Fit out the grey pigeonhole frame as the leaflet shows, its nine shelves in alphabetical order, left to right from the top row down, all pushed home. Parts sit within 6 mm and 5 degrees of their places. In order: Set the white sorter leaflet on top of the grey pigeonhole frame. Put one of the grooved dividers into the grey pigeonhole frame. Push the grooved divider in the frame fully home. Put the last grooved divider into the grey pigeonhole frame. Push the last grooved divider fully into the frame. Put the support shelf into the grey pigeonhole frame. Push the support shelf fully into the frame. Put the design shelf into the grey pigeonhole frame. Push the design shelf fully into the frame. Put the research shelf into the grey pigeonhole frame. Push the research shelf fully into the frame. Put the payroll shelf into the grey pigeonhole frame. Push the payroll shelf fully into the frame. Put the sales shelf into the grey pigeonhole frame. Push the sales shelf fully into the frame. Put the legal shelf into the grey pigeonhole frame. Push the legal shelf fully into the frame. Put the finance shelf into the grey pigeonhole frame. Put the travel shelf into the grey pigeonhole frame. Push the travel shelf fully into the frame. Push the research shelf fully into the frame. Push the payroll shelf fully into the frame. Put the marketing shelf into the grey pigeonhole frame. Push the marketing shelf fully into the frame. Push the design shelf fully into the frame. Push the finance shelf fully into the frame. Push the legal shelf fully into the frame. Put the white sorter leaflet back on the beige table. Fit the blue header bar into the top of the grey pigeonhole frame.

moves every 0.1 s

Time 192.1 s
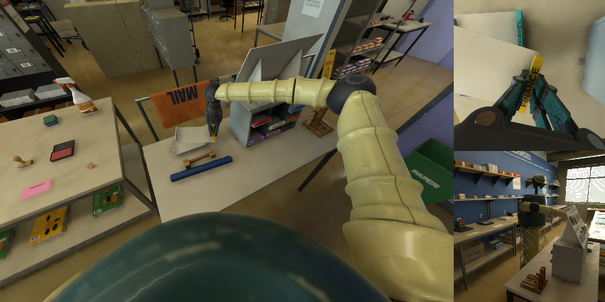C551 R487651403491600500599509511014e596565351 E508551

R543481474499509500500e546485482
R544483475499508500500e546483479
R546483475499508499500e545484477
R546483475499508499500e545488475
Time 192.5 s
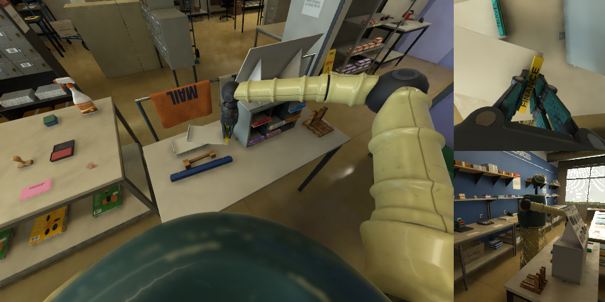C551 R506643392492600502600508498014e617558341 E508551

R546485476498508500500e544490473
R547486477498507500500e543490471
R548487478499507499500e542491469
R548488479499507499500e541493467
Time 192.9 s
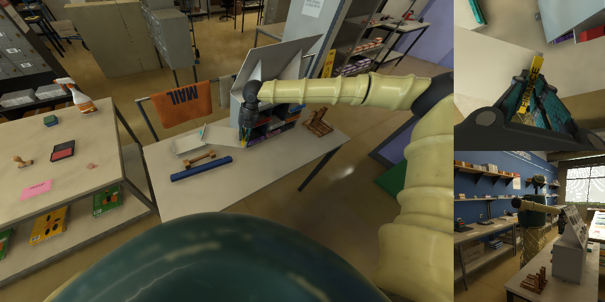C551 R526637382493600502599508487014e636554328 E508551

R548488480499508499500e540496465
R549489481499508499500e540495462
R550491483499508500500e537497461
R551492484499509500500e536500459
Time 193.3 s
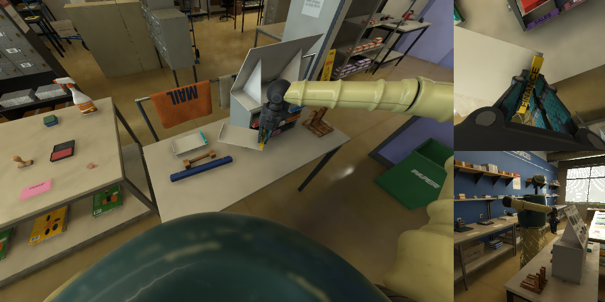C551 R548632374493600502597507475014e653552312 E508551

R552494486499510499500e535503458
R552495488500511499500e531502458
R553498490500512499500e529505458
R553500493499513499500e526508460
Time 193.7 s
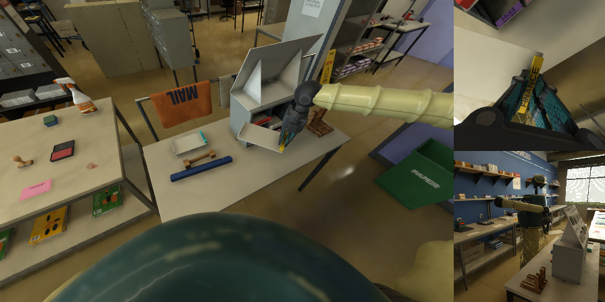C551 R571631368495600503591506460014e667553293 E508551

R552503498499516499500e521506464
R550505502499518498500e517506469
R545507506499518498500e512506477
R539509509499518499500e509506483
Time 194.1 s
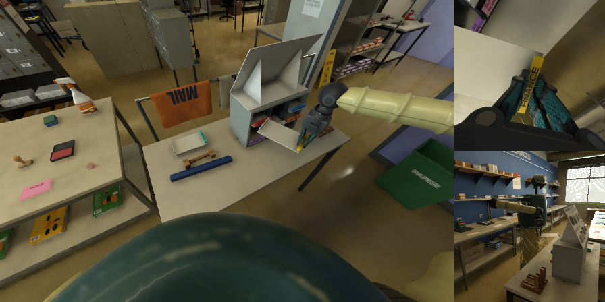C551 R593633368497600502578504438014e675556280 E508551

R532509512499518499500e505505491
R526510515499518498500e501506500
R520511518499518498500e498504506
R514511521500516499500
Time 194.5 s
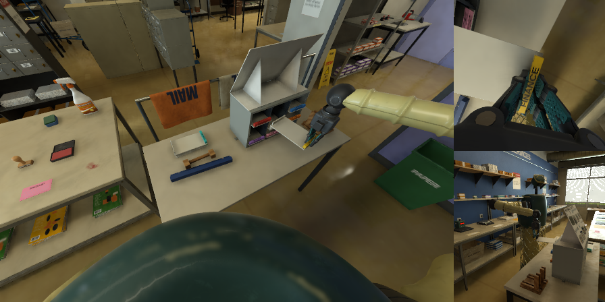C551 R605638375499600500558501418014e675558279 E508551

R505507522500512500500
R498504521500508500500
R494501516
R494499511
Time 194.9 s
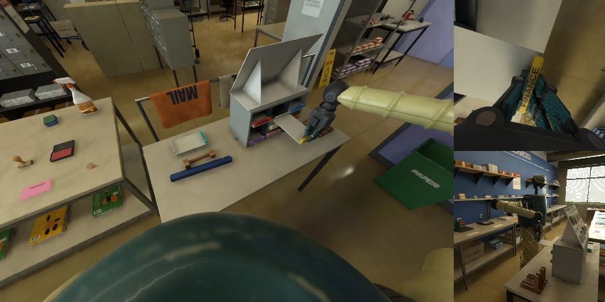C551 R606640383499600499547500412014e672558286 E508551

R496499506
R497499503501500500500
R498499502
hold
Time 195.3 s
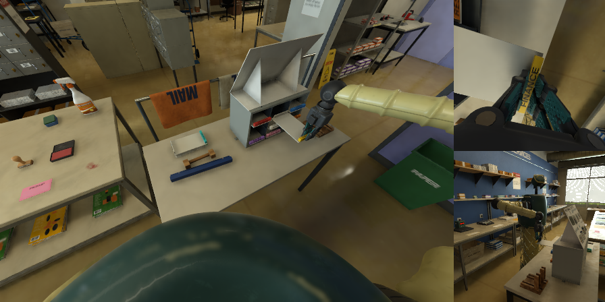C551 R605640385499600500547500412014e671557288 E508551

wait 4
R499499499
hold
hold
hold
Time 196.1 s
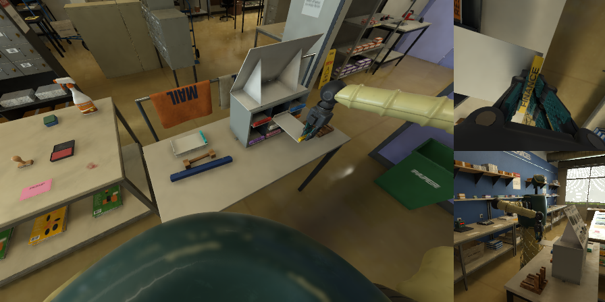C551 R605640385499600500547500412014e671557288 E508551

R498499504
R495499507
R494499509e496503508
R494499509
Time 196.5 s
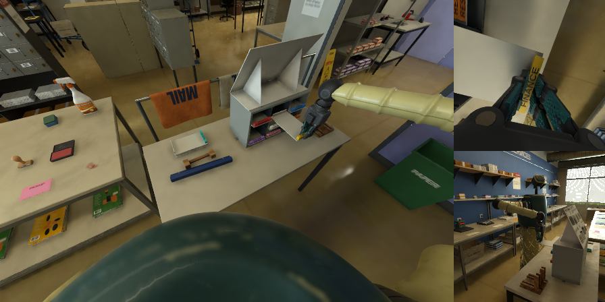C551 R603640388499600500547500412014e670557290 E508551

hold
R499499501
hold
hold
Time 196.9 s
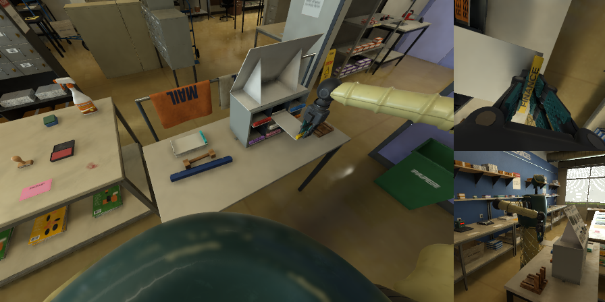C551 R603640389499600500547500412014e669557291 E508551

R493499511
R487499523
R481500533
R479500537500500500510e477501533
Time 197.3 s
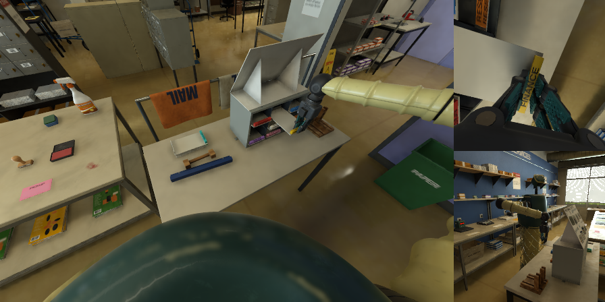C551 R598640398499600500547501412014e663556300 E508551

R481500534e477502531
R483500530e479501526
R484500529e480500523
R485500526502500500500e482503521
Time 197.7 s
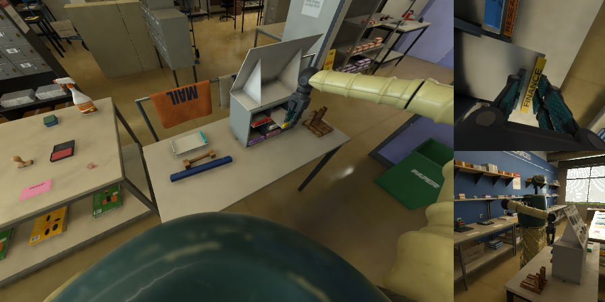C551 R590640412499600499547500412024e653557313 E508551

R489499517506500501500
R495499508510500504500
R498497505513500507500
R497498505515500509500
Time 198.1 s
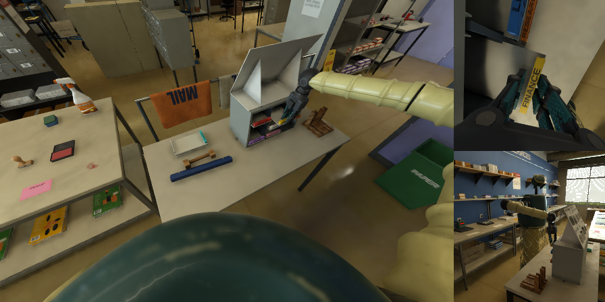C551 R587639418494599512547513413024e655559312 E508551

R496498507516500509500
R495498507517500509500e520512477
R496497506517500509500e518515479
R497498505516500509500e517515479
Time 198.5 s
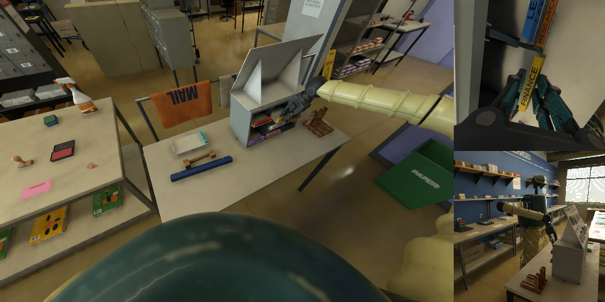C551 R586639421482592535543540419024e663563303 E508551

R496498506516500509500e516514479
R495498506516500509500
R496497505514500508500
R497497503511500506500
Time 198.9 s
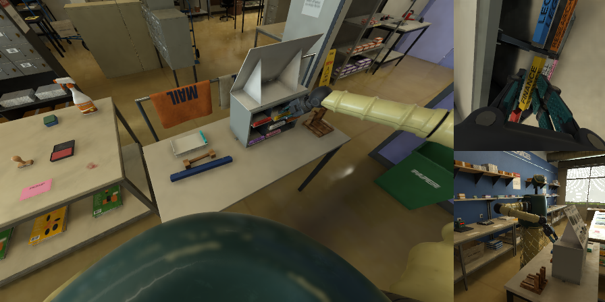C551 R584638424471579554537562430024e668568295 E508551

R496499505507500504500
R495499507
R496500505
R498500502
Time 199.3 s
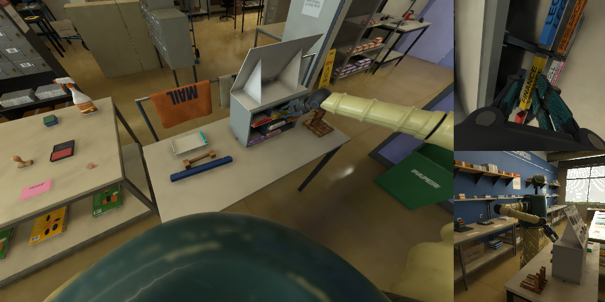C551 R583637426468574559535567434024e668570295 E508551

hold
hold
R504491492
R508483484501500500514
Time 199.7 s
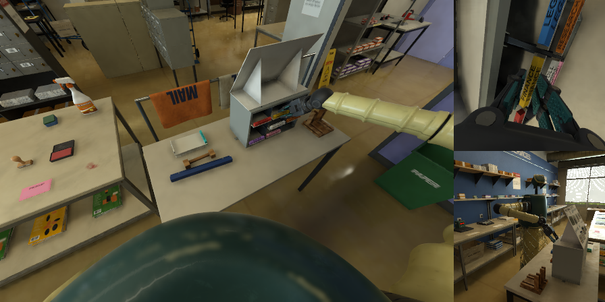C552 R584635424469574559535567434024e669569293 E508551

R510480476500499500500
R508484470499498500500e514499474
R494488467497493498500
R479490465495488497500
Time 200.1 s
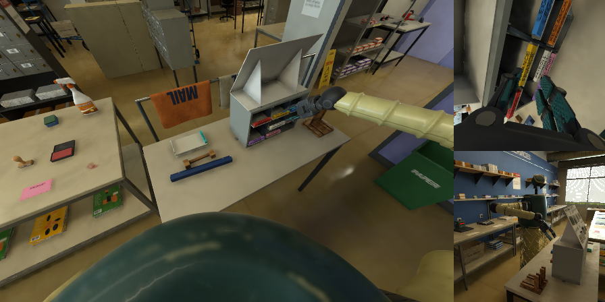C551 R584629411466576555541565436038e674567284 E508551

R464491467494485496500
R455494469493483495500e492492514
R450498474493482494500e487494524
R448501479493483494500e482492531
